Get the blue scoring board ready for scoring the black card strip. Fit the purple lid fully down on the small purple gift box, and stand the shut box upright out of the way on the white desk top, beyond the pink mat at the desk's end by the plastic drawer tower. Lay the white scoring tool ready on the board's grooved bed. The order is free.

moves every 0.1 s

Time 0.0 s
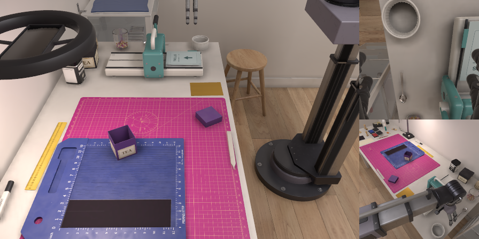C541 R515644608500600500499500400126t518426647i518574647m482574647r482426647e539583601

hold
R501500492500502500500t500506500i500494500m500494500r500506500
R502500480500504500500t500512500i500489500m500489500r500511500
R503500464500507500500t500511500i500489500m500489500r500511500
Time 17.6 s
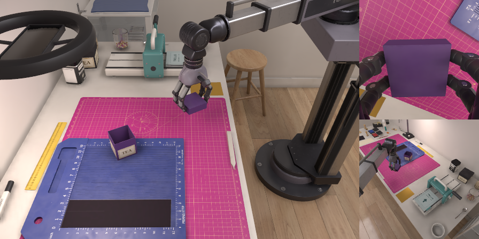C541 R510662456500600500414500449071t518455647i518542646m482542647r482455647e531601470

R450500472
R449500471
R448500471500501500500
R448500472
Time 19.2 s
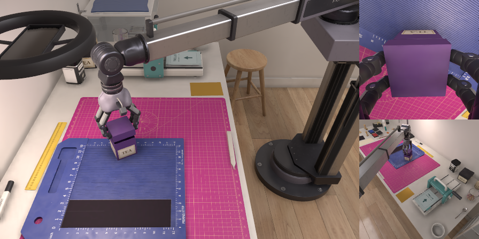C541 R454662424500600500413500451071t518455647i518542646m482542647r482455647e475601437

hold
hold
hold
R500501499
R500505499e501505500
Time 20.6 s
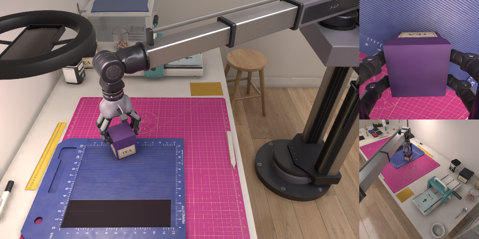C541 R454669424500600500412500452071t518455647i518542646m482542647r482455647e475607437

R500513500e501513501
hold
hold
hold
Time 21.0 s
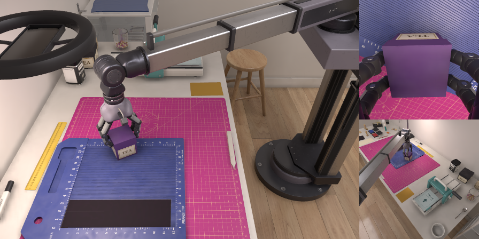C541 R454671424500600500412500452071t518455647i518542647m482542647r482455647e475610438

hold
Rm500497500r500503500
Rt500501500i500499500m500499500r500501500
Rt500499500i500501500m500501500r500499500
Rm500501500r500499500
Rt500498500i500502500m500502500r500498500
Rt500497500i500503500m500503500r500497500
Rt500495500i500507500m500506500r500495500
Ri500507500m500507500
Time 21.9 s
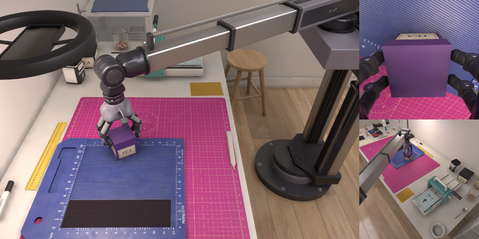C541 R454671424500600500412500452082t518450647i518547647m482547647r482451647e475610438

hold
hold
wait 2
R500502500
R500508500e501508501
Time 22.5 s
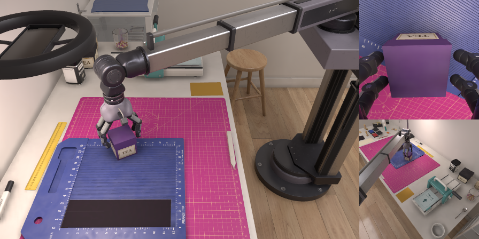C541 R454672424500600500412500452086t518449647i518551647m482550647r482449647e475610438

R500515500e501515501
R500518500e501518501
R500514500e501514501
hold
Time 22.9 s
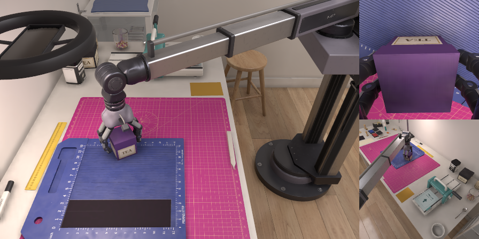C541 R454678424500600500412500452086t518449647i518551647m482551647r482449647e475616438

hold
hold
hold
Rt500504500i500498500m500499500r500502500
Rt500507500i500495500m500495500r500505500
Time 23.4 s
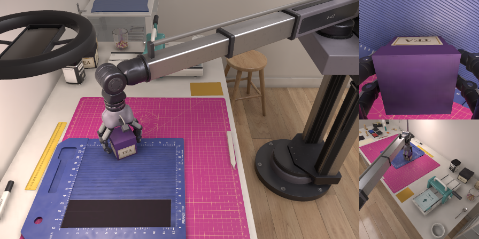C541 R454678424500600500412500452083t518451647i518550647m482550647r482450647e475616438

Ri500495500
Rt500503500i500495500m500495500r500505500
Ri500495500m500495500r500505500
Ri500495500m500495500r500505500
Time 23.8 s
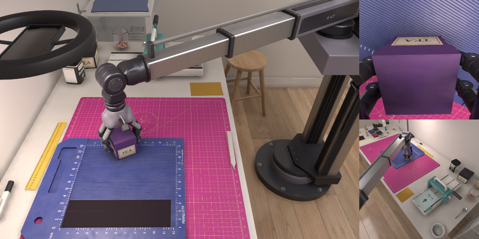C541 R454678424500600500412500452073t518455647i518544647m482544647r482456647e475616438

Rt500501500i500495500m500495500r500505500
Rt500503500i500495500m500495500r500505500
Rt500504500i500495500m500500499r500501500
Rt500504500i500501500
Rt500502500i500496500m500496500r500504500
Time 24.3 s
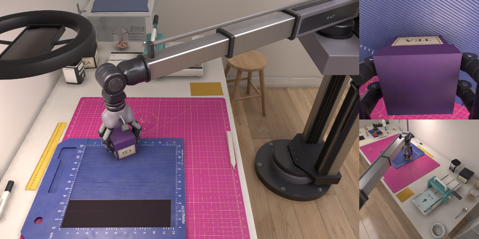C541 R454678424500600500412500452068t518458647i518541647m482542646r482458647e475616438

Rt500503500i500494500m500493500r500506500
Ri500493499
hold
hold
R500499500i500495500
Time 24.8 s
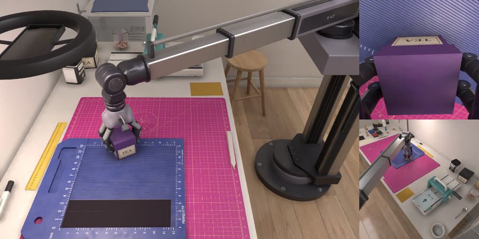C541 R454678424500600500412500452066t518458647i518540646m482540647r482458647e475616438

R500494500e501494501
R500489500e501489501
R500487500e501487501
hold
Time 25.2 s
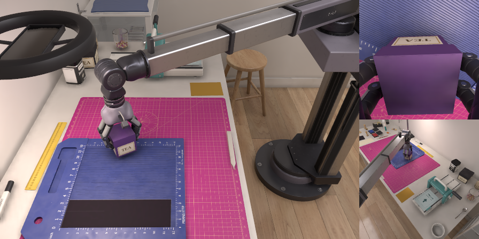C541 R454674424500600500412500452066t518458647i518540647m482540647r482458647e475613438

R500498500
hold
hold
hold
R498500512500502500500
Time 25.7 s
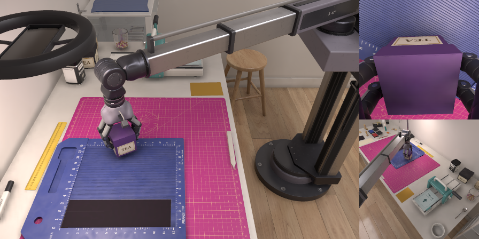C541 R454674425500600500412500452066t518458647i518540647m482540647r482458647e475612438

R495500526500504500500
R493499540499506500500
R492500547500507500500
R490500554500507500500
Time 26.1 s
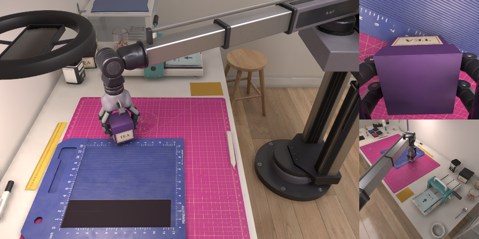C541 R450674442500600500408500460066t518458647i518540647m482540647r482458647e473612451

R490500555500507500500
R490500554500508500500
R490500552500508500500
R490500554501508500500
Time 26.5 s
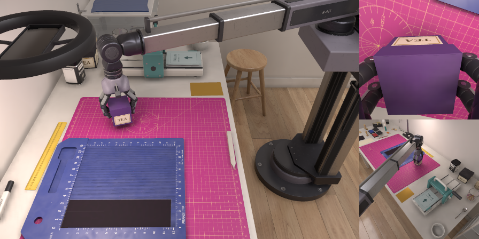C541 R446674464500600500404500470066t518458647i518540647m482540647r482458647e469612472

R490499555501507500500
R491499553500507500500
R490500552500508500500
R490501553500508500500
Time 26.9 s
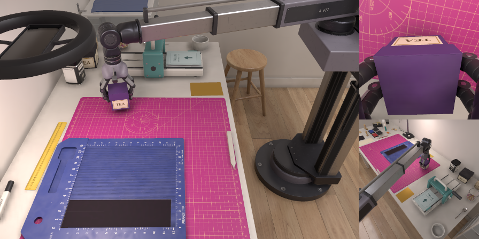C541 R442674486500600500402500481066t518458647i518540647m482540647r482458647e466612492

R490500554501507500500
R491500553501507500500
R490500553501508500500
R490500554500508501500
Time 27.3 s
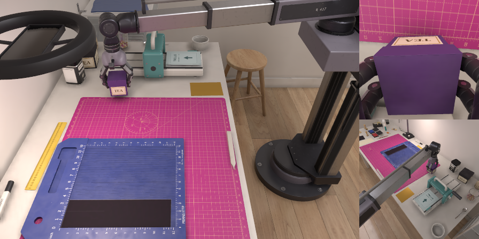C541 R437674509500600500400500492066t518458647i518540647m482540647r482458647e462612512

R491500551500507501500
R492500545500506500500
R494500533500505500500
R497500517
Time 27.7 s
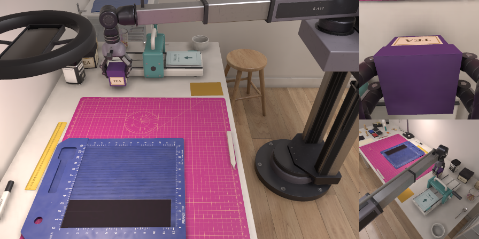C541 R434674525500600500400500500066t518458647i518540647m482540647r482458647e459612528

R499500507501501500500
hold
hold
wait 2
R500500499
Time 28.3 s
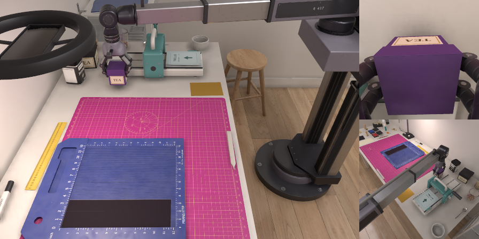C541 R434674526500600501400500500066t518458647i518540647m482540647r482458647e459612529

hold
hold
hold
R500502500
R500509500e500509501
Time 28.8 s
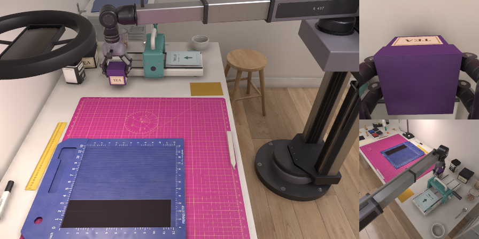C541 R434674526500600501400500500066t518458647i518540647m482540647r482458647e459613529

R500516500e500516501
R500518500e500518501
R500513500e500513501
hold
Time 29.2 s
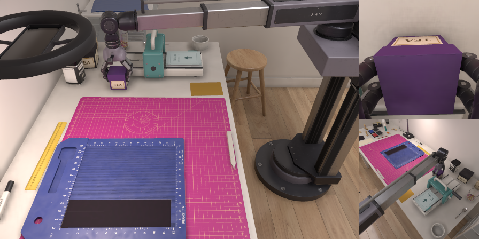C541 R434680526500600501400500500066t518458647i518540647m482540647r482458647e459619529

R500500500
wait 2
Rt500503499m500496500r500506499
Rt500498501i500500501m500500502r500501501
Rt500487502i500509502m500508502r500489502
Rt500479502i500523502m500523502r500481502
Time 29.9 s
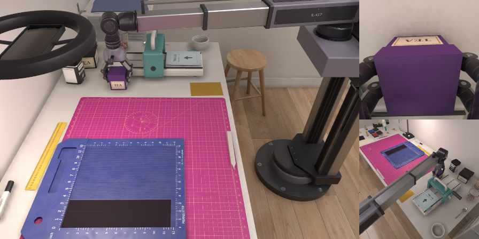C541 R434680526500600501400500500073t518453648i518542648m482543648r482456648e459619529

Rt500476499i500526500m500526500r500471499
Rt500482498i500524498m500524498
Rt500490498
Rt500495499i500507498r500495499
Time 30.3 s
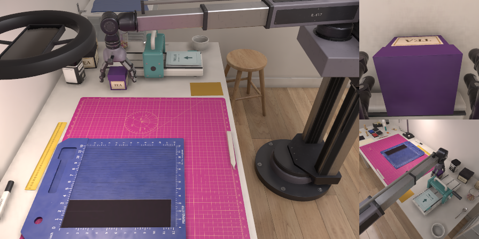C541 R434680526500600501400500500126t518428647i518572647m482572648r482428647e459619529

Rm500502499
hold
R500496500e500496501
R500488500e500488501
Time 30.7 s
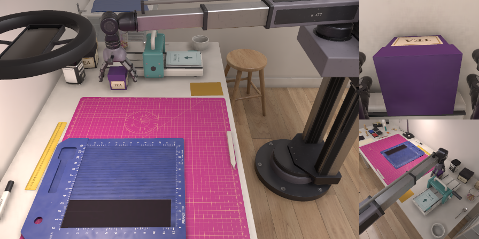C541 R434680526500600501400500500126t518426647i518574646m482574647r482426647e459618529

R500479500e500481501
R500474500e500477501
R500472500e500476501
R500474500e500477501
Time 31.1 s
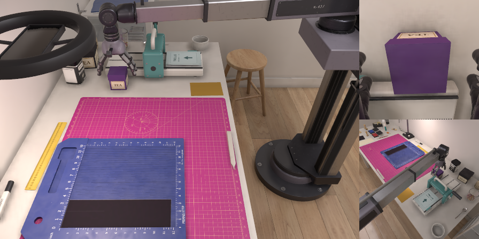C541 R434671526500600501400500500126t518426647i518574646m482574647r482426647e459609529

R500480500e500480501
R500488500e500488501
hold
hold
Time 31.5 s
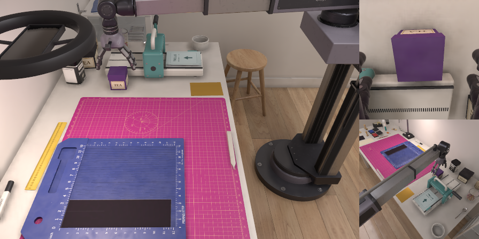C541 R434665526500600501400500500126t518426647i518574646m482574647r482426647e459604529

hold
hold
R510500491t500503500i500497500m500498500r500503500
R521500481t500508500i500492500m500492500r500508500
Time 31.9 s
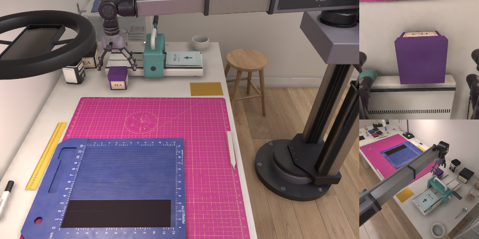C541 R437665523500600501400500500126t518428647i518572647m482572647r482428647e460604528

R533500470t500512500i500488500m500488500r500511500
R540500464t500510500i500488500m500489500r500511500
R544501460t500508500i500489500m500489500r500510500
R544500461t500506500i500488500m500489500r500510500
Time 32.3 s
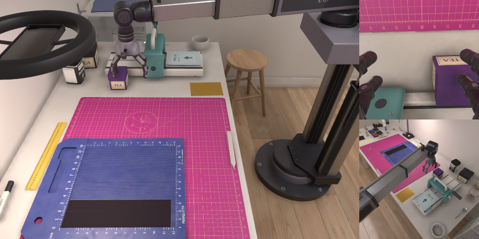C541 R453666509500600501400500500100t518441647i518557647m482557647r482442647e476604516

R544500460t500505500i500488500m500489500r500510500
R543500461499501500500t500506499i500488499m500489499r500510499
R543500461t500507500i500488494m500489496r500510499
R545500460t500508500i500488488m500488491r500511493
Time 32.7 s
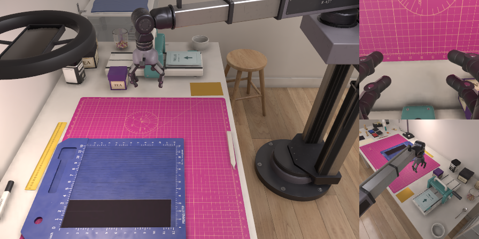C541 R472665492499600500400499501076t518449647i518540643m482543644r482454646e494604502

R543500461t500508500i500488486m500487485r500512488
R544500460t500509496i500489490m500489488r500512486
R544500461t500509492i500490495m500490493r500511490
R545500460t500509489i500497498m500492498r500511495
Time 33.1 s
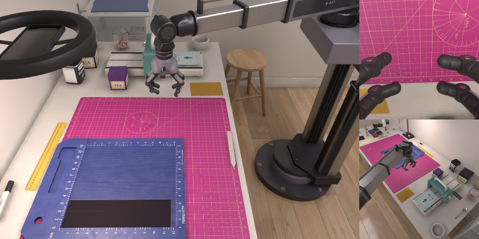C541 R490665476499600500400499501050t518461641i518527631m482528631r482470631e511604489

R544500460t500511487i500496499m500496499r500503498
R544500460t500510492i500497500m500497500r500504500
R543500462t500508496m500498500
R544500461t500506499r500503500
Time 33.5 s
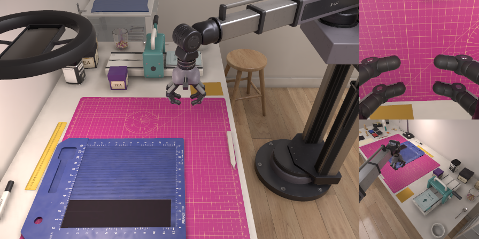C541 R509665460499600500400499501035t518473631i518524631m482524631r482475631e528604475

R544500461500501499500t500495503i500498499m500497499r500502499
R544500460t500502500i500499500m500500499r500501500
R543500461t500503499i500500501m500501500
R544500460i500501500m500501500
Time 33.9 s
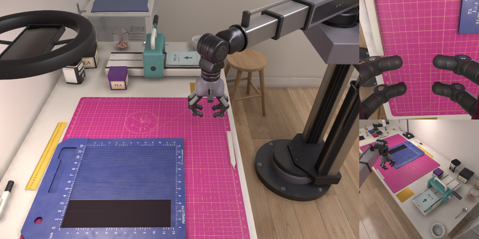C541 R527665444500600501400500502032t518475631i518523631m482523630r482476631e545604461

R543500461
R543500461
R536500468
R526500476
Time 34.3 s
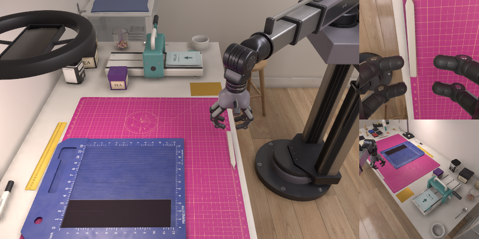C541 R543665429500600501400500502032t518476631i518524630m482523630r482477631e560604448

R514500487
R506500495
hold
hold
hold
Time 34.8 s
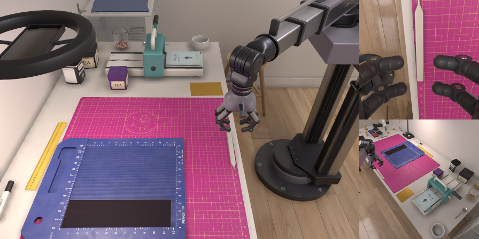C541 R546665427500600500400500502032t518476631i518524630m482523630r482477631e563604445

hold
hold
R499500501
hold
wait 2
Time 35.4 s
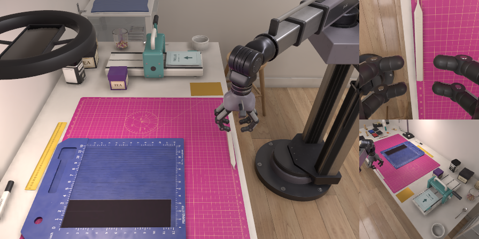C541 R546665427500600500400500502032t518476631i518524630m482523630r482477631e563604445

R500502500
R500508500e500508500
R500517500e500516500
R500525500e500522500
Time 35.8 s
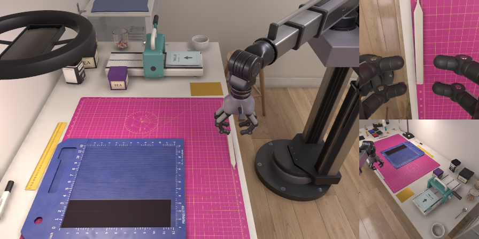C541 R546670427500600500400500502032t518476631i518524630m482523630r482477631e563607446

R500530500e500524500
R500529500e500523500
R500529500e500523500
R500528500e500523500
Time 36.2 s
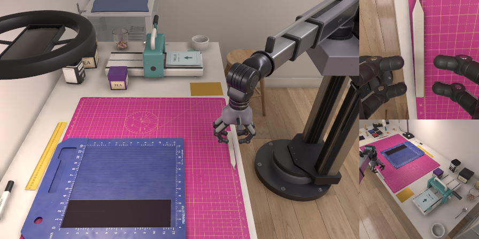C541 R546680427500600500400500502032t518476631i518524630m482523630r482477631e563617446

R500525500e500523500
R500516500e500516500
hold
hold
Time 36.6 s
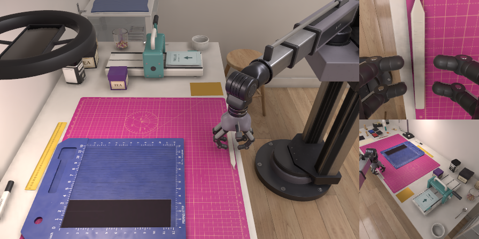C541 R546686427500600500400500502032t518476631i518524630m482523630r482477631e563624446

hold
hold
hold
R500502500
R500509500e500509500
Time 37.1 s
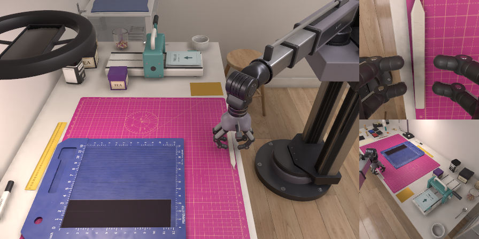C541 R546686427500600500400500502032t518476631i518524630m482523630r482477631e563624446

R500515500e500515500
R500516500e500516500
R500510500e500510500
hold
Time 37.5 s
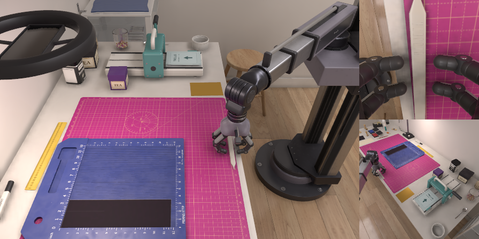C541 R546691427500600500400500502032t518476631i518524630m482523630r482477631e563630446

hold
Rt500501500i500499500m500499500r500501500
Rt500505500i500495500m500495500r500505500
hold
Rt500504500i500495500m500495500r500505500
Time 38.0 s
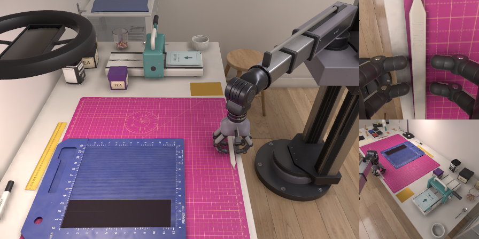C541 R546691427500600500400500502024t518480631i518520630m482520630r482480631e563630446

Rt500503500i500495500m500495500r500505500
Ri500495500m500495500r500505500
Rt500503500i500495500m500495500r500505500
Rt500503500i500495500m500495500r500505500
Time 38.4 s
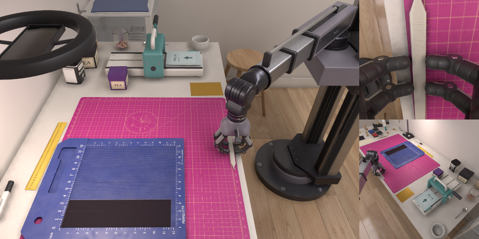C541 R546691427500600500400500502015t518484631i518514630m482514630r482486631e563630446

Rt500504500i500495500m500495500r500505500
Rt500504500i500501500m500501500r500500499
Rt500500499i500499500m500499500r500502499
Rt500501498i500496498m500495498r500505497
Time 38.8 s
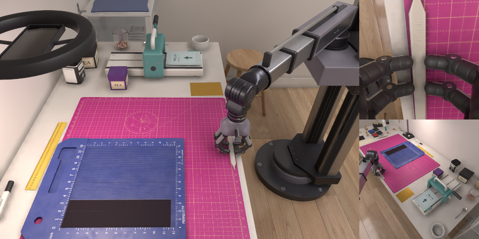C541 R546691427500600500400500502012t518486631i518513631m482513631r482486631e563630446

Rt500502498i500493497m500493497r500507497
hold
hold
R500499500
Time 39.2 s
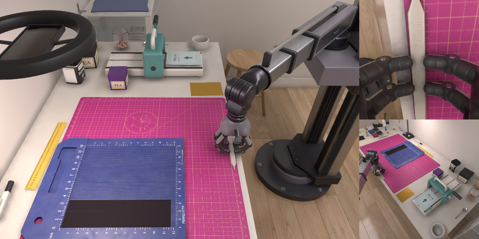C541 R546691427500600500400500502011t518486630i518512630m482513631r482486631e563630446

R500493500e500493500
R500486500e500486500
R500482500e500483500
R500487500e500487500
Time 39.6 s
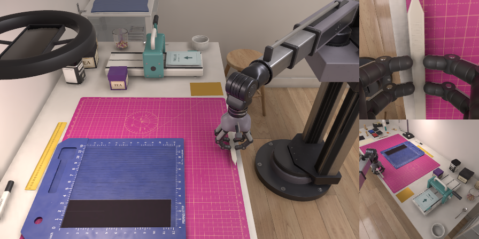C541 R546686427500600500400500502011t518486630i518512630m482513631r482486631e563625446

R500494500
hold
hold
R489500496
R476500492
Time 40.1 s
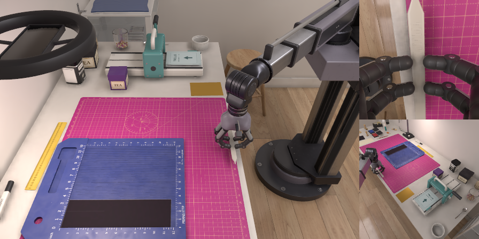C541 R545685427500600500400500502011t518486630i518512630m482513631r482486631e562623445

R462500487
R455500485
R451500483500499500500
R450500484
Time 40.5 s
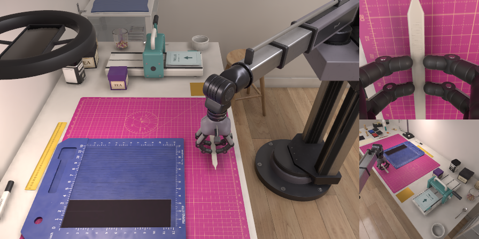C541 R527685421500600500400500502011t518486630i518512630m482513631r482486631e544623438

R451500484
R450500484500499501500
R450500484
R450500483
